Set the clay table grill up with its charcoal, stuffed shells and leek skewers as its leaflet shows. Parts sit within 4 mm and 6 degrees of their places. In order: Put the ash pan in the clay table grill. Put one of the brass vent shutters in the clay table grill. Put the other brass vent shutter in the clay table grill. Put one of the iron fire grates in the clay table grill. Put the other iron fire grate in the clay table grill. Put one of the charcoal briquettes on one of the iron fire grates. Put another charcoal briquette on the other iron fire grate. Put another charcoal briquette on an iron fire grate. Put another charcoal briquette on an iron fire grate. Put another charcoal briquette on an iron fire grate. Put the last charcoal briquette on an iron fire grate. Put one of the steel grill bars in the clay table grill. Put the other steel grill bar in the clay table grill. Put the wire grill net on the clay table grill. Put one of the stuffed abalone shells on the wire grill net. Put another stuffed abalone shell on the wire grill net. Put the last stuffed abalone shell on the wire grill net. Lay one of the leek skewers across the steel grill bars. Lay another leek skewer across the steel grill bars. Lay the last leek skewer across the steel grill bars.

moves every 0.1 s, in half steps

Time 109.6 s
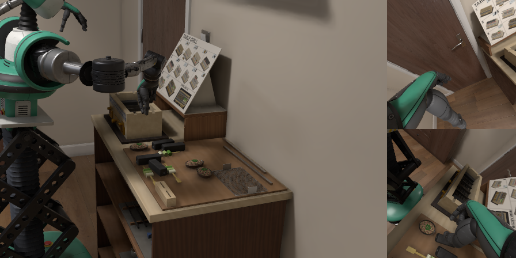C520 R458634668506598483461518590017t515524624i515570625m506543574r490540566l478539560e439577577 L356581820500600500416500446096t515512623i521394624m504394625r487393622l472396602e271568768

R519542376508500503500
R521548380
R518558389
R516568405
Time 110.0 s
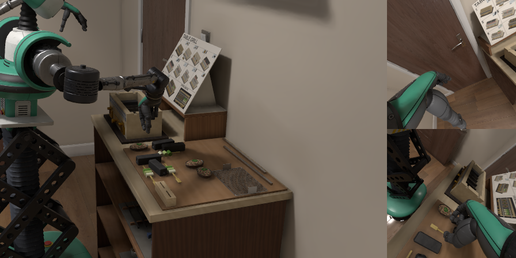C520 R462642647505599487461514591017t515524624i515570625m506543574r490540566l478539560e423581563 L356581820500600500416500446096t515512623i521394624m504394625r487393622l472396602e271568768

R510568429
R506556457
R503534480
R501516493
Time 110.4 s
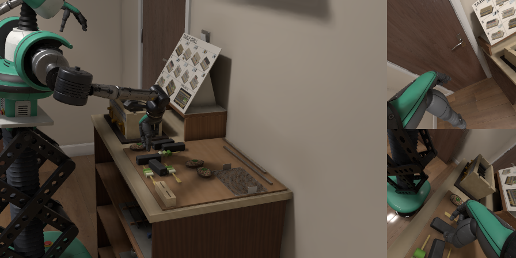C520 R464655634504599487461514591017t515524624i515570625m506543574r490540566l478539560e419581561 L356581820500600500416500446096t515512623i521394624m504394625r487393622l472396602e271568768

hold
hold
hold
R501508502t500498500i500502500
R501518502
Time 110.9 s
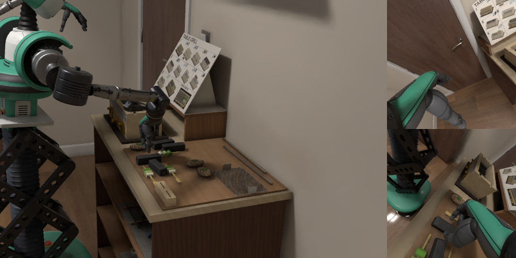C520 R464656634504599486461514591018t515524624i515570625m506543574r490540566l478539560e420581561 L356581820500600500416500446096t515512623i521394624m504394625r487393622l472396602e271568768

R501532502
R501538502502502499500
R500532500
R500518500
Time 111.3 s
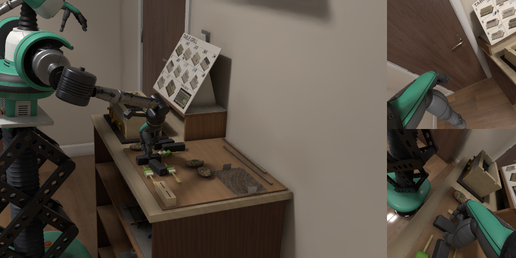C520 R464662634504599487462514591020t515522624i515572625m506543574r490540566l478539560e421581562 L356581820500600500416500446096t515512623i521394624m504394625r487393622l472396602e271568768

R498508501
hold
hold
hold
Rt500505500i500495500
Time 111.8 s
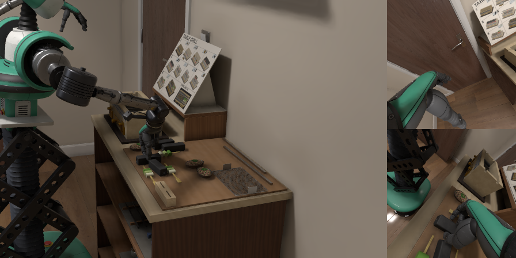C520 R464663634504599487462514591020t515522624i515572625m506543574r490540566l478539560e422581562 L356581820500600500416500446096t515512623i521394624m504394625r487393622l472396602e271568768

hold
Ri500494500
Rt501500500i500498500
Rt501505499i501493498m500500499l501500499
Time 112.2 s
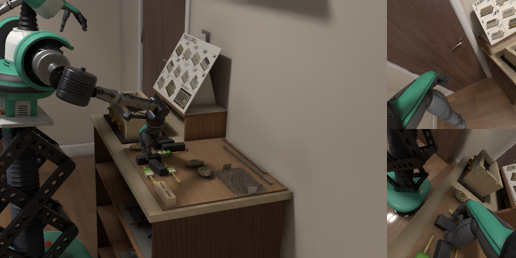C520 R464663634504599487462514591015t515525624i515568626m506543574r490540566l478539560e422581562 L356581820500600500416500446096t515512623i521394624m504394625r487393622l472396602e271568768

Rt501511498i502488497m500500497r500500497l501500497
Rt501515496i502486496
Rm500500497r500500497l501500497
R500496500t501515496i502486496m500500497r500500497l501500498
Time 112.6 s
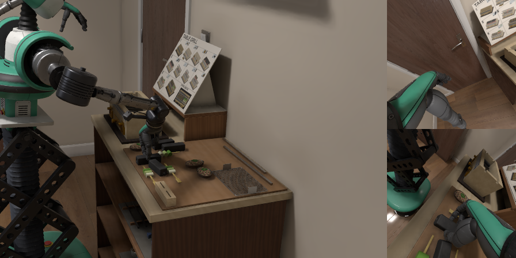C520 R464663634504599487462514591013t515526624i515566625m506544570r490540562l479539556e422581562 L356581820500600500416500446096t515512623i521394624m504394625r487393622l472396602e271568768

R500488500m500500497l501500498
R499472507m500500497r500500497l500500498
R495450519
R489432543m500500497r500501497l500500498
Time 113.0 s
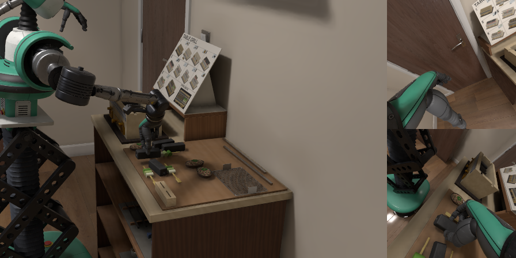C520 R463657636505599487462514591013t515526624i516566625m506544567r490540559l479539554e421581562 L356581820500600500416500446096t515512623i521394624m504394625r487393622l472396602e271568768

R481424570
R473426595m500500497l500501498
R471434611m500501498r499501499
R470442618501500502500e568490552
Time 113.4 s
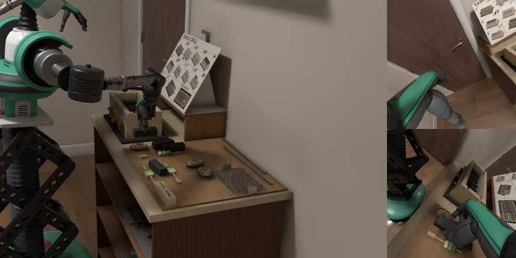C520 R459644652505599487462514591013t515526624i516566625m507544564r490541557l479540552e427580567 L356581820500600500416500446096t515512623i521394624m504394625r487393622l472396602e271568768

R467448621e573482563
R467450621m500501499r500501499l500501499e570476573
R465454622e569474580
R464456624e564474591
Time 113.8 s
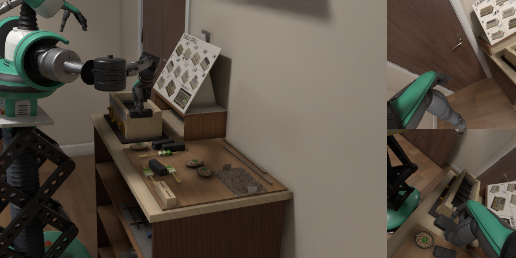C520 R451633680504599487462514591014t515526624i516566625m506545563r490542556l478541551e442576581 L356581820500600500416500446096t515512623i521394624m504394625r487393622l472396602e271567768

R466462624e559470604
R464464626503500501500e551472605
R464468626e542472615
R464474626e532478618
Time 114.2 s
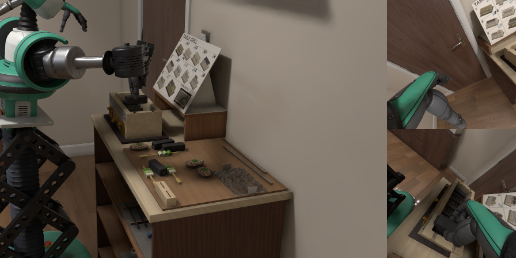C520 R444627705504599487462514591014t515526624i516566625m506545562r490542556l478541551e452571603 L356581820500600500416500446096t515512623i521394624m504394625r487393622l472396602e271568768

R466472630504500499500e521474621
R465484628e511484625
R466490630e501492627
R467506623e493504621
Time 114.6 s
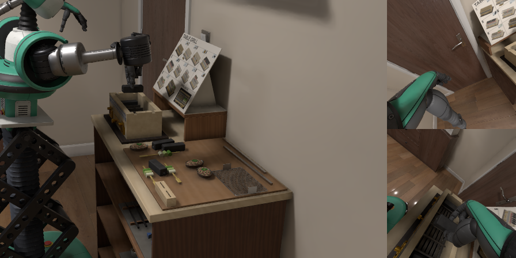C520 R437623730504599487462513591014t515526624i516566625m506545562r490542556l478541551e455567629 L356581820500600500416500446096t515512623i521394624m504394625r487393622l472396602e271568768

R470524613e486512609
R477538587504500500500e484514584
R486540555e489518552
R496528527
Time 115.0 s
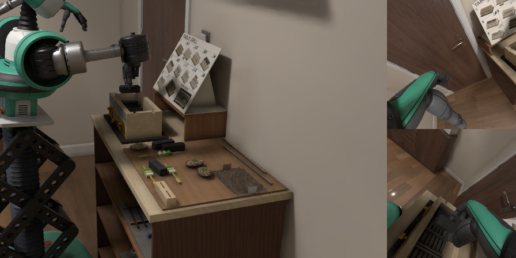C520 R432630746504599488461512591014t515526624i516566625m506545562r490542556l478541551e452569647 L356581821500600500416500446096t515512623i521394624m504394625r487393622l472396602e271567768

R501516508
hold
hold
hold
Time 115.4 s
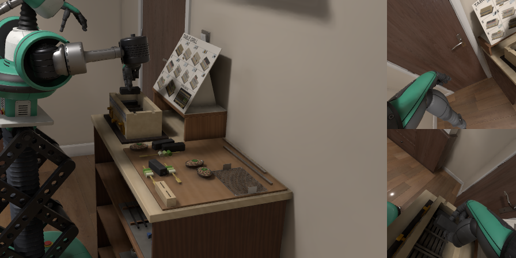C520 R432631747504599489462512592014t515526624i516566625m506545562r490542556l478541551e452570648 L356581820500600500416500446096t515512623i521394624m504394625r487393622l472396602e271568768

R501506497503500501500
R501516497506502500500
R500532496509502501500
R500544496507502501500
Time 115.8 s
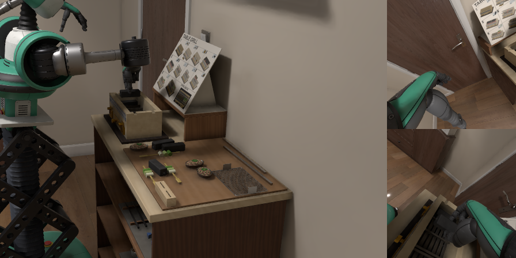C520 R432636746503600493462508592014t515526624i516566625m506545562r490542556l478541551e453572646 L356581821500600500416500446096t515512623i521394624m504394625r487393622l472396602e271568768

R503556497504500500500
R502558499
R500552500e499518507
R498540501
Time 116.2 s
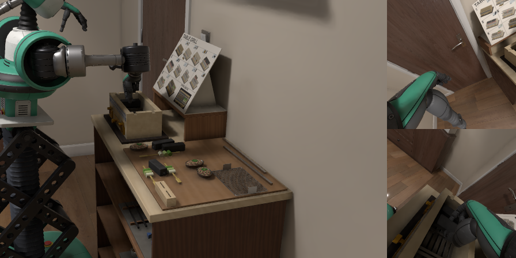C520 R433646746503600494462507592014t515526624i516566625m506545562r490542556l478541551e453578646 L356581821500600500416500446096t515512623i521394624m504394625r487393622l472396602e271567768

R500526500
R499514498
R500504500
R500500500
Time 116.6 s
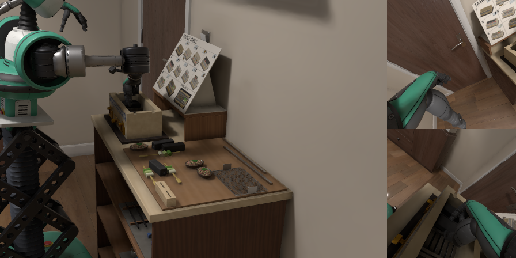C520 R432649746503600494462506592014t515526624i516566625m506545562r490542556l478541551e453579647 L356581820500600500416500446096t515512623i521394624m504394625r487393622l472396602e271567768

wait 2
Rt501507498i501493498
Rt500499500i500499500
Ri500501500
Rt500499500i500502500
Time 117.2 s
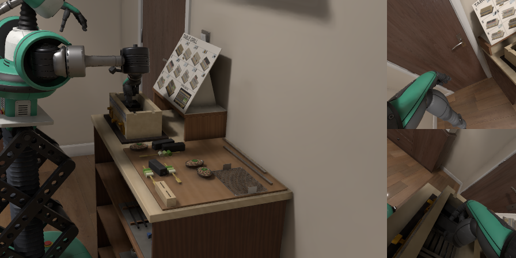C520 R432649746503600494462506592016t515525624i515567625m506545562r490542556l478541551e453579647 L356581821500600500416500446096t515512623i521394624m504394625r487393622l472396602e271567768

R500494500
R500486500
R499468498500502500500m500499502r500499501l500499501
R500446496500504500500i500501500m500499505r500497503l501498503
